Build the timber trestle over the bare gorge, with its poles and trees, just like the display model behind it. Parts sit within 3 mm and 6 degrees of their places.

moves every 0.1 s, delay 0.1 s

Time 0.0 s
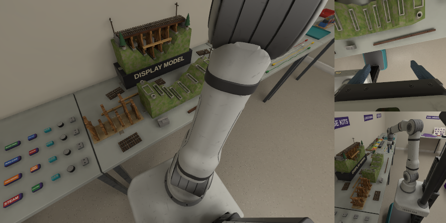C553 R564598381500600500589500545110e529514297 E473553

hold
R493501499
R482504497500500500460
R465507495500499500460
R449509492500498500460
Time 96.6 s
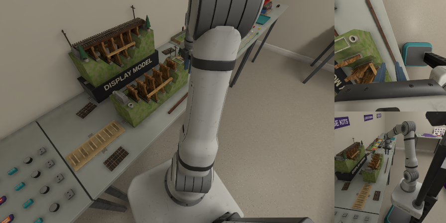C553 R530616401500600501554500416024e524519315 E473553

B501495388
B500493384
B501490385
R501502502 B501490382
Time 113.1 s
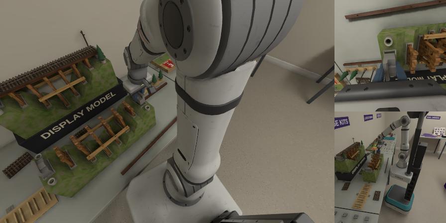C553 R469625363485598515431500427028e515513287 E471553

R500506500
R500506500
R500506500
R500505500
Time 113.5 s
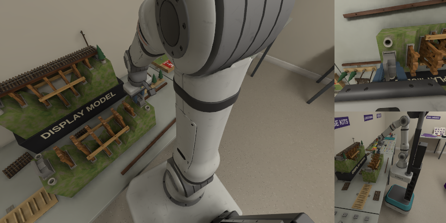C553 R469628363485598515431500427028e514513289 E471553

R500503500
hold
hold
R500501500500500499512
R500500500
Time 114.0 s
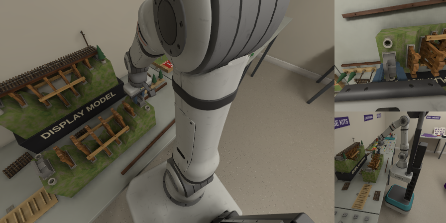C553 R469628363485598515431500427028e514513289 E471553

hold
hold
hold
hold
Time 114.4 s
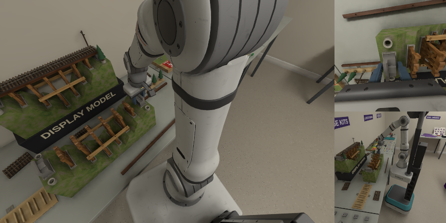C553 R469628363486598515431501427040e514513289 E471553

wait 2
R500488500
R501477500
R503468501500498500500
R505467505500494499488
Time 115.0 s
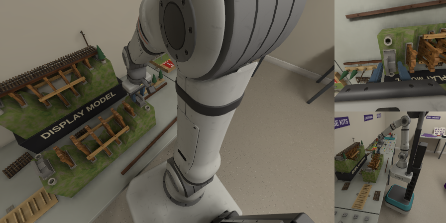C553 R469620363485598515432501427040e516513285 E471553

R514474514501485497500
R522484522501476494500
R525497528501470493500
R521506530501468493500
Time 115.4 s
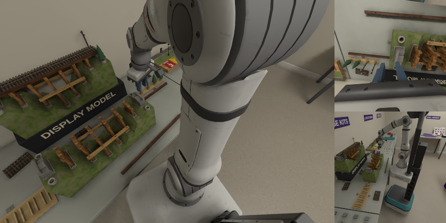C553 R476613370488598512452505413028e517513284 E471553

R515518530500465493500
R508528530500462493500
R499537529500461493500
R490541528500461493500
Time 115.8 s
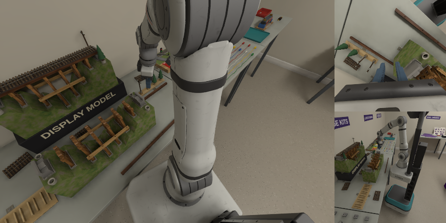C553 R481624383493600506508507401028e511516303 E471553

R481542526499461494500
R474542524498462495500
R471536519498467496500
R472529515499474497500
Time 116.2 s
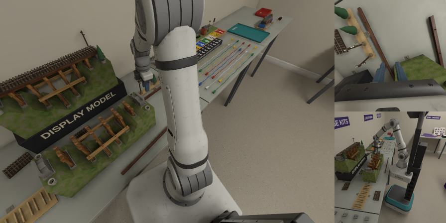C553 R471641393499600501557502418028e501525323 E471553

R478519510499482499500
R485512506499488500500
R493505503500494500500
hold
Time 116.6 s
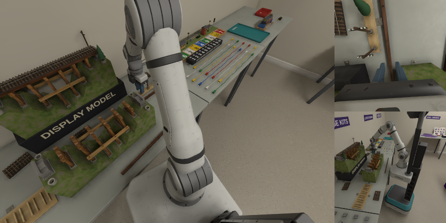C553 R465647396500600500572500430028e496529329 E471553

hold
hold
R500500500
R500501500
R499509499
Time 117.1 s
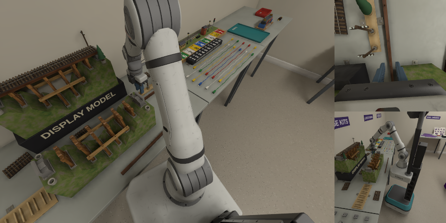C553 R464647396500600500572500431028e496529329 E471553

R498518499
R497529499500499500500
R498535499
R499537499
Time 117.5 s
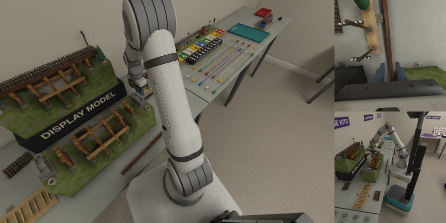C553 R464656396500600500573500431028e494532332 E471553

R499533499
R500525500
R500516500
R501507500
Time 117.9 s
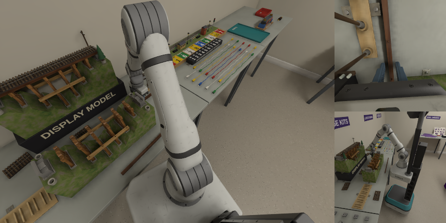C553 R463668395500600500573500431028e490539340 E471553

hold
R500500500
R500500500500500500479
hold
hold
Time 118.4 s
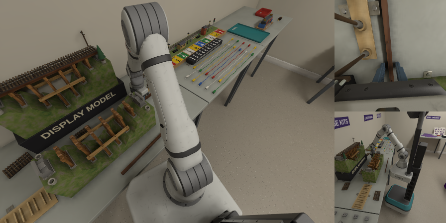C553 R463669395500600500573500431028e490539340 E471553

hold
hold
hold
hold
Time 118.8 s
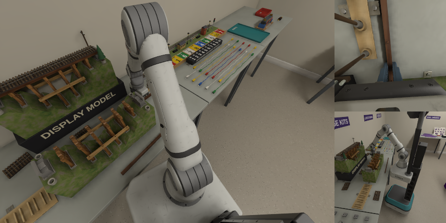C553 R463669395500600500573500431011e490539340 E471553

hold
R500488500
R500474500
R500456499
R500445499
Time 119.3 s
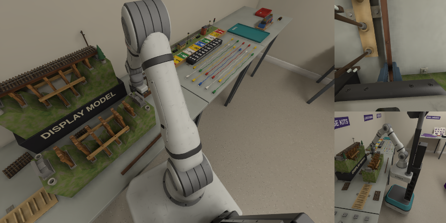C553 R463660395500600500573500431011e492534335 E471553

R500437499
R499436497
R495437490
R491439482
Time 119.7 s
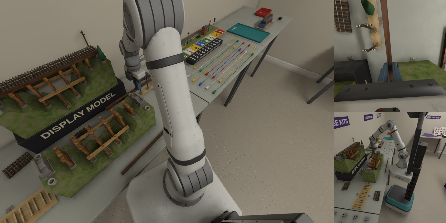C553 R462634394500600500573500431011e498525322 E471553

R489442477
R488447476
R490458479
R491470482
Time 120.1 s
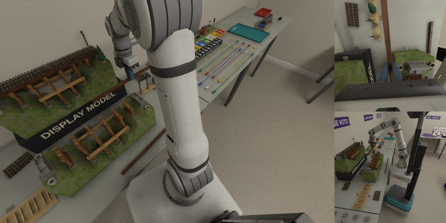C553 R458612385500600501573500431011e502519309 E471553

R490489481
R488505478
R486517472
R484519468
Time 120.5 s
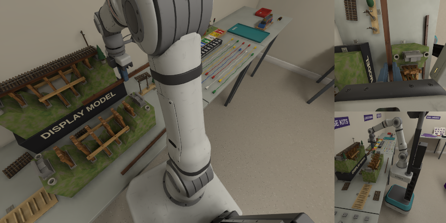C553 R453612375500600500573500431011e502517304 E471553

R480512460
R476501454
R473494447
R472493442499501500500
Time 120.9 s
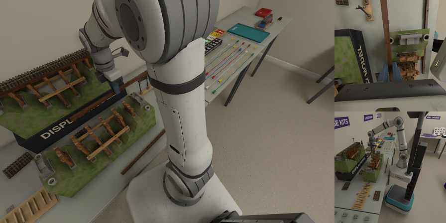C553 R444614357500600501573500431011e503515296 E471553

R471495441
R471498443
R474503449
R479507459
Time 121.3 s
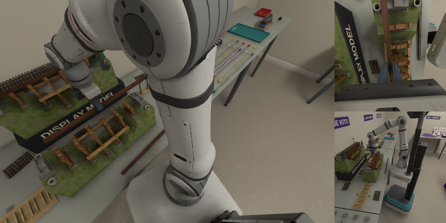C553 R433613336501600500572500431011e504514290 E471553

R486511473
R492512486
R497509495
hold
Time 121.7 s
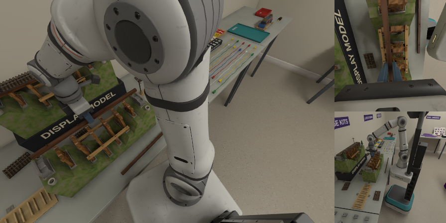C553 R428618326500600500572500431011e502515288 E471553

R500500500
hold
hold
R499502499
R499504498
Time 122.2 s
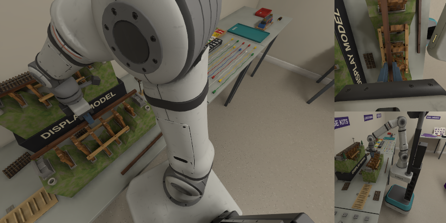C553 R428618326500600500572500431011e501515288 E471553

R498505497501499500500
R498505498
R499505499
R500506500
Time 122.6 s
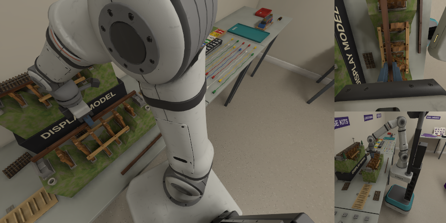C553 R427620325500600501573500431011e500515289 E471553

R500506500
R500505500
R500505500
R501506500
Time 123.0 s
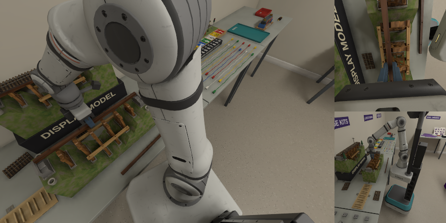C553 R427622325500600501573500431011e499515289 E471553

R501506500
R500505500
hold
hold
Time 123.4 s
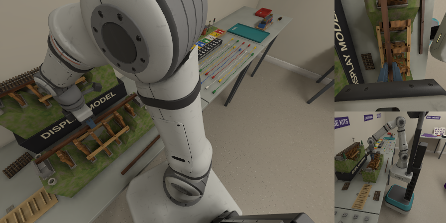C553 R427624325500600501573500431011e498515289 E471553

R500501500500500500513
R500500500
hold
hold
hold
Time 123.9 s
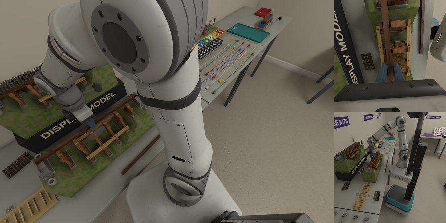C553 R427624325500600501573500431022e499515289 E471553

hold
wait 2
R500487500
R500475500
R500471500
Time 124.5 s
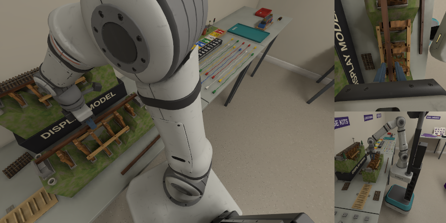C553 R427622325500600501573500431024e499515289 E471553

R500477500
R500487500
hold
hold
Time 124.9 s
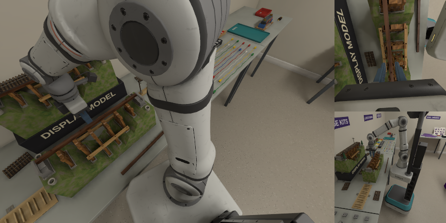C553 R427613325500600501573501431024e503514287 E471553

hold
B499500500
B494500500
B487500500
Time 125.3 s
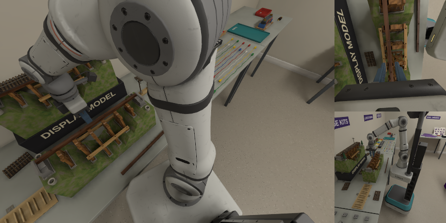C553 R427613325500600500573500431024e504514286 E471553

B485500500
B490500500
hold
hold
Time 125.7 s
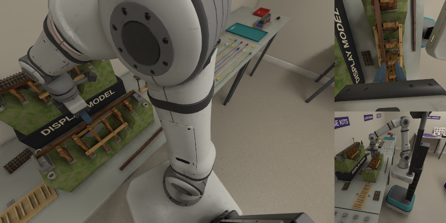C553 R427613325500600501573501431024e503514287 E471553

hold
hold
E507500
E529502
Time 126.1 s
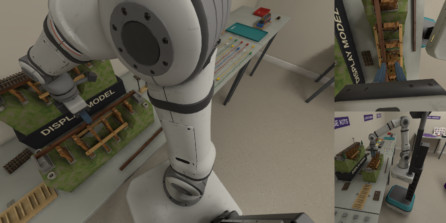C553 R428613325500600501572500431024e504514287 E471553

E562506
E595509
E616511
E618511
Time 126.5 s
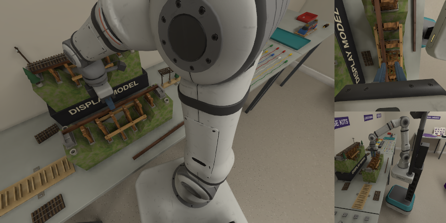C555 R461612345500600501547500412024e521514284 E489555

E600509
E566506
hold
hold
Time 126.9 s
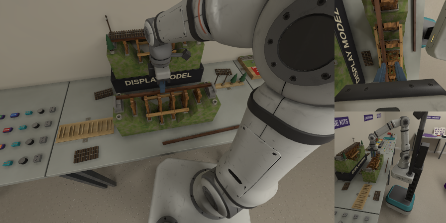C556 R501612353500600500515500401024e538513276 E509557

hold
hold
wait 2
R510499497500500500504
R521498493
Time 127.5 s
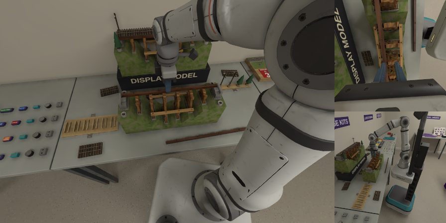C557 R503612353500600500513500401024e539513274 E510557

R537497487
R547498484500499500500
R555501482
R558504481
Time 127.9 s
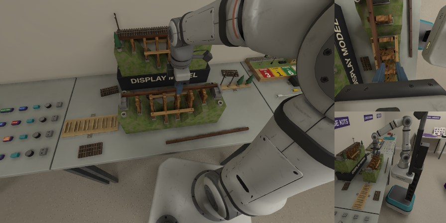C556 R519611348500600501514501401028e544512265 E510557

R560507480
R559508480500499499500
R558508481
R556508482500499499500
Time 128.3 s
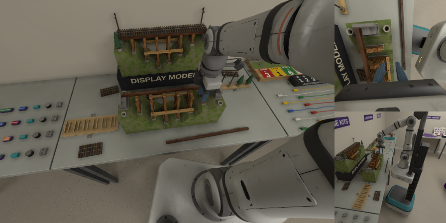C556 R544614339500600501515501401028e546511255 E510557

R551510484
R545514486
R538522489
R534531490499499499500
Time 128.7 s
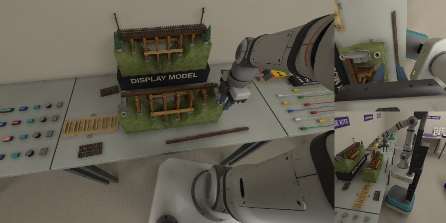C556 R564618333500600501516501401028e545511255 E510557

R532541490
R530546491
R526543492
R521536494
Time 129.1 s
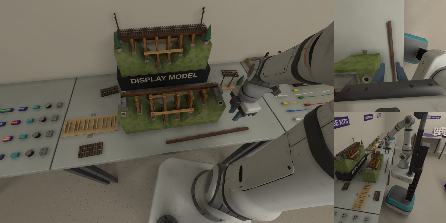C557 R576635329500600500516500401028e550512268 E510557

R514527496
R508519498
R503509499
hold
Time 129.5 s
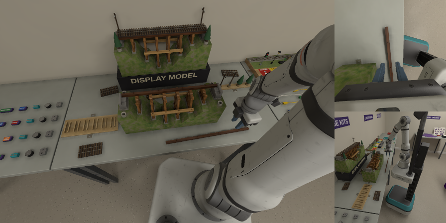C557 R581646327500600500516500401028e555513276 E510557

hold
hold
R500508501500499501500
R501518502
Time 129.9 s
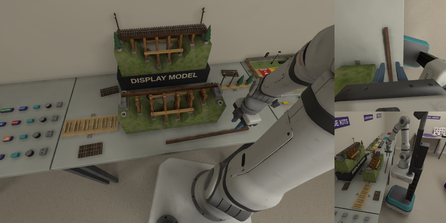C556 R582646327501600500516500401028e555513276 E510557

R501529504
R501535504
R500536502
R500532501
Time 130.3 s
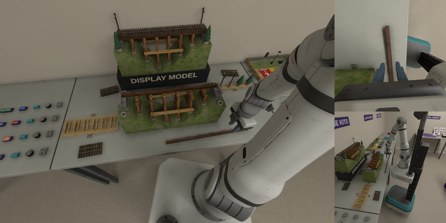C556 R582656328500600500517500402028e560516286 E510557

R500524500
R500516500
R500508500
R500502500
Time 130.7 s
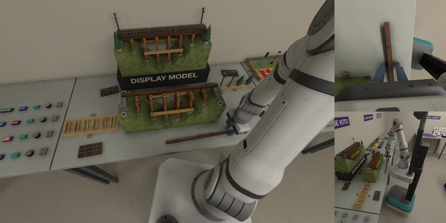C557 R582667328500600500517500402028e566521297 E510557

hold
R500499499500500500478
R500500500
hold
